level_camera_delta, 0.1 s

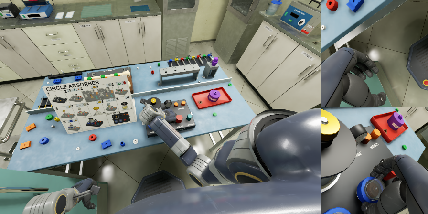R 36 664 343, 0 100 0, 81 0 58, 51, tips 15 15 125, 24 80 125, 6 80 125, -10 40 66, -21 39 59. L -278 645 -30, 15 88 -44, 28 -47 -84, 40, tips 15 -19 124, 21 -74 125, 4 -74 126, -12 -75 122, -27 -77 109. Base. Head -18 56. Camera 739, 0 83 55, 100 0 0

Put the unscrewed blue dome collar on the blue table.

R500500500500446500483t500512498i499493499m500493498r500500497l500500498 L500500500500500500501t500501500i500501500m500500500r500500500l500500500 B500500500
